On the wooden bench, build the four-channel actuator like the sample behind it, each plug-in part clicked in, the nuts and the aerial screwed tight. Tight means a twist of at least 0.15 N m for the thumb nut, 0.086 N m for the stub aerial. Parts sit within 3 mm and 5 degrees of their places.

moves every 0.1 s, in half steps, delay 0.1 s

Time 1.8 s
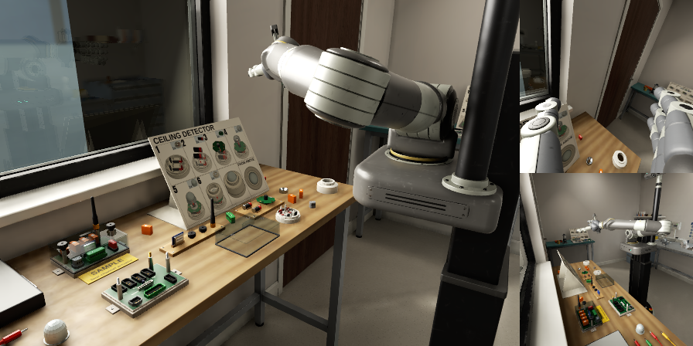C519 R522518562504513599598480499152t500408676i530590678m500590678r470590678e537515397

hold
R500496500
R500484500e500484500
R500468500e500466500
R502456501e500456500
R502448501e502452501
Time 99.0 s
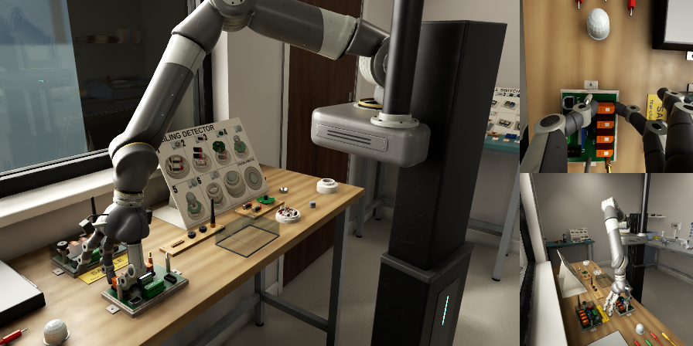C519 R428623436482597486422495562022t500475675i530594676m500521677r470601674e489479484

R500500500500502500500t500498500m500502500
Rt500498500m500502500
R500498500t500498500i500502499m500503500r500502499
R500490500
R501480498500498500500t500498500r500501499
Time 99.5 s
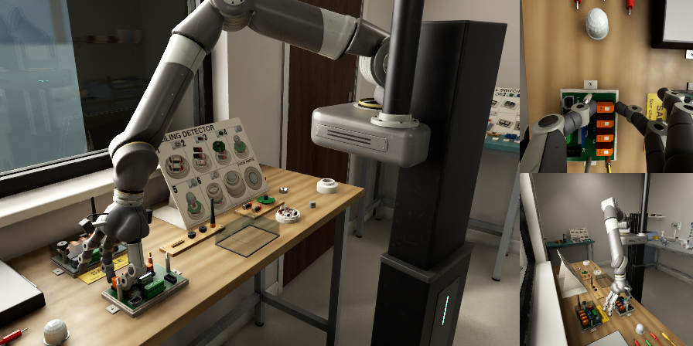C519 R428623437482597486422495563028t500473675i530594676m500524677r470601674e489479484

R499456497
R500432500t500499499
R502402501
R502392504t500499500i500507497m500501500r500506497
R502428504t500500501i500514492m500502500r500514491
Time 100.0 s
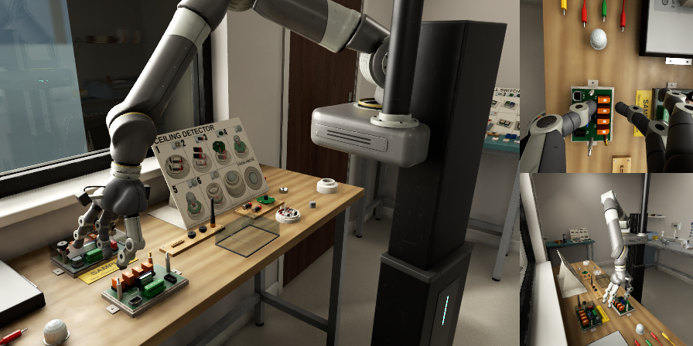C519 R428609437482597486422494562031t500471674i530596675m500525677r470602673e494468487

R501476503t500499501i500521487r500515490
Rt500499501i500519488m500502501r500514489
Rt500499501i500514490r500510492
R503490502i500509494r500507494
R504444508i500505496e520468521
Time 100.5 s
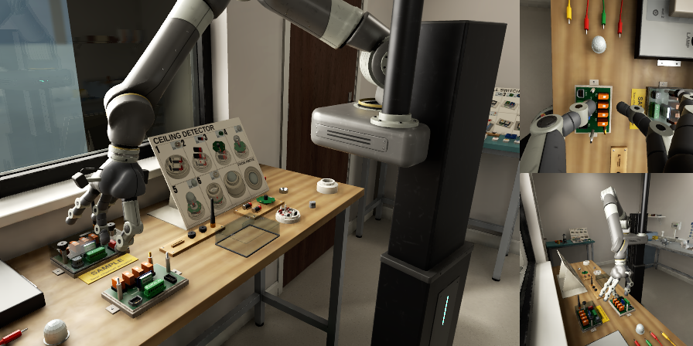C519 R428599437482597486422495562035t500470675i530620660m500528678r470622660e497462489

R506396513e539440531
R509374523e552428534
R514376529e557430538
R520386545
R527400564
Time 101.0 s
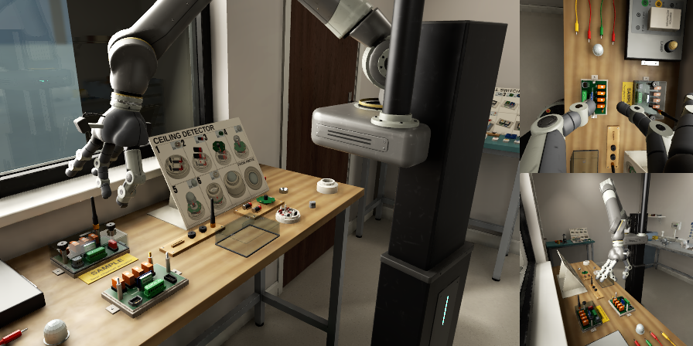C519 R430571443481597486422494562036t500469676i530624657m500528678r470624657e508447496

R539434589
R549468607
R552490617
R552498619
R552500619
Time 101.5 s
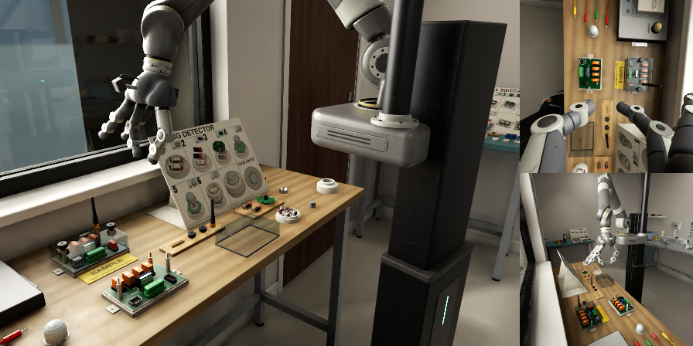C519 R442559469481597486422494562036t500469676i530624657m500528678r470624657e526433510

R552500617498504499500e557484555
R550500615496516499500e559484549
R550502615496526499500e562482537
R552500612496534502500e563482525
R552500609495542504500e562480515
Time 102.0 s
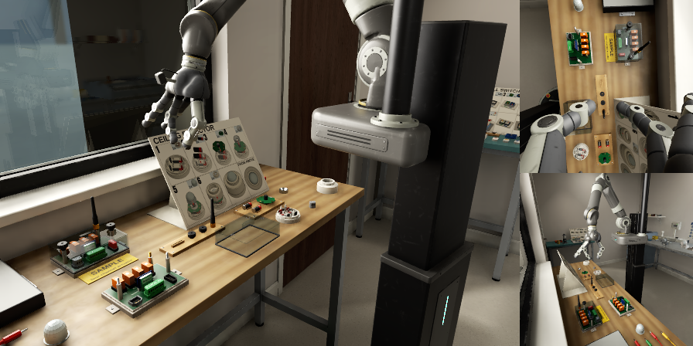C519 R456559501479597486431496573036t500469676i530624657m500528678r470624657e542428523

R549500610496548507500
R549502610496550507500
R550502605496552509500
R549500603497554512500
R549500603497556512500
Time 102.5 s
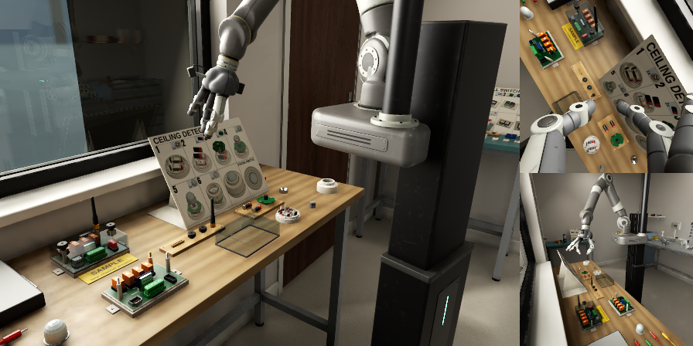C519 R469559531466594494472496596036t500469676i530624657m500528678r470624657e558423525

R547500602494558513500
R546500600493560514500
R546500600491560513500
R546500600488558514500
R546502600487558516500
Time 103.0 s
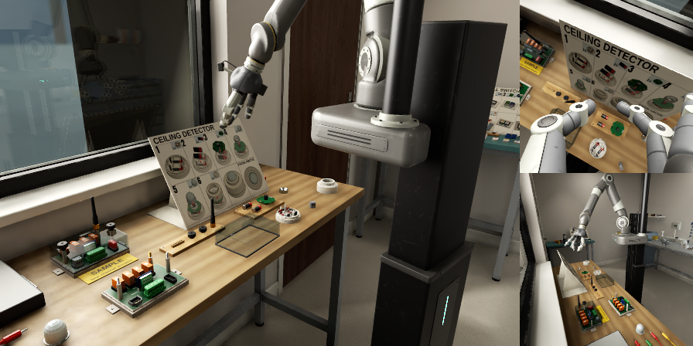C519 R482559560455589509528504596036t500469676i530624657m500528678r470624657e569421526

R546502600486560517500
R547500599485560519500
R545500598485558519500
R544500599483556518500
R545500602481556511500
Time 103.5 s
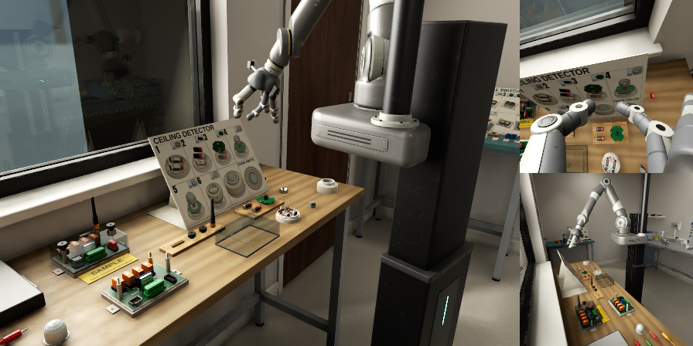C519 R494559588450583523572526564036t500469676i530624657m500528678r470624657e581425536

R543504601477556506500
R538518595474554502500e453512517
R534534585473550497500e439520526
R525544563477542492500e428522524
R513546538478530486500e423524518
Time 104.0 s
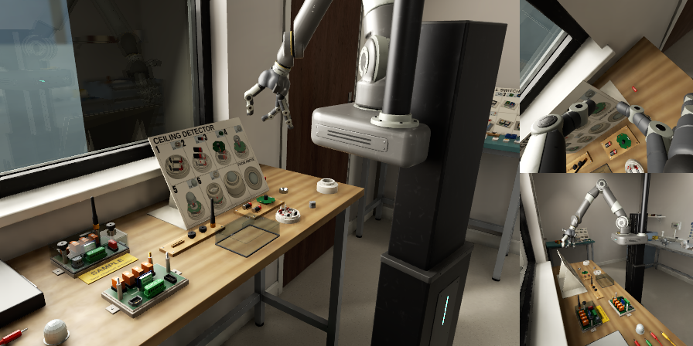C519 R505564614460588525592538513036t500469676i530624657m500528678r470624657e575429543

R506544523480526484500e427528519
R504552522477528480500e426538528
R506574523470534473500e408560540
R505590525467540466500e392584543
R501596520470540466500
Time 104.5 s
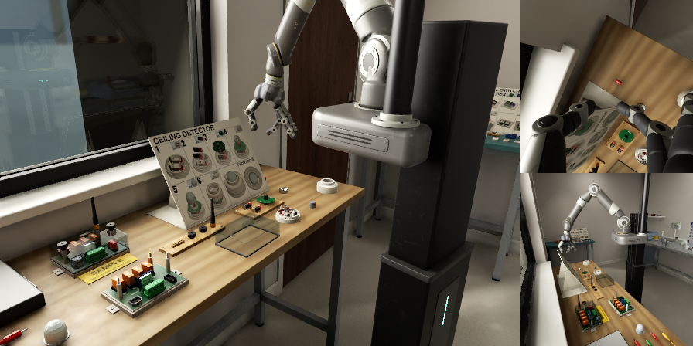C519 R508581621483598510596519478036t500469676i530624657m500528678r470624657e555440552

R499600512476538467500
R502608508485538473500
R500612507490536479500
R499600504496528488500
R500578500501518496500
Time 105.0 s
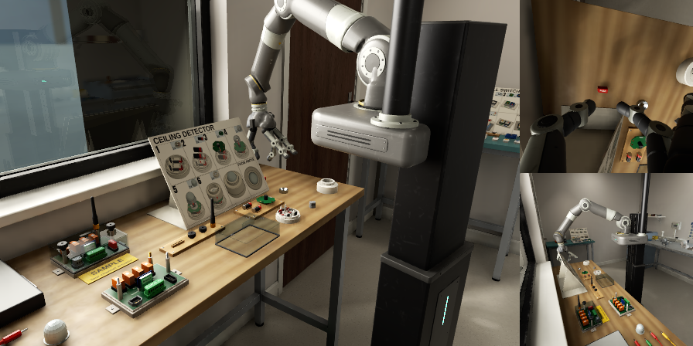C519 R509610624509599492582488444036t500469676i530624657m500528678r470624657e531470562

R503546499
R501522498502502501500
hold
R498502499
R500500500
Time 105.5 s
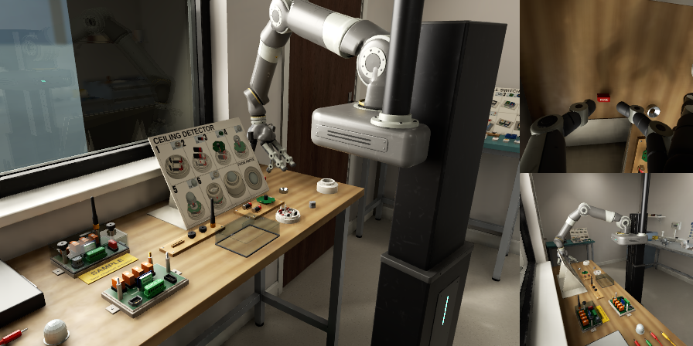C519 R509619624510599493578488439036t500469676i530624657m500528678r470624657e528480564

hold
R500500500
hold
R500502500
R499516502
R499528502
R497532501
R500530500
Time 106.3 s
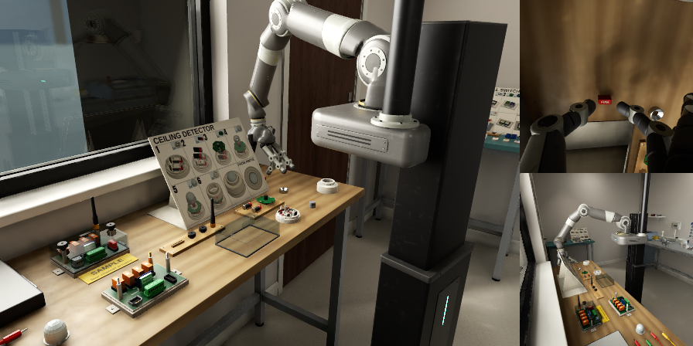C519 R509622624510599493579488439036t500469676i530624657m500528678r470624657e527483565

R500522500
R500514500t500505500m500495500
R500508500
R500504500t500505500m500495500
Rt500505500m500495500
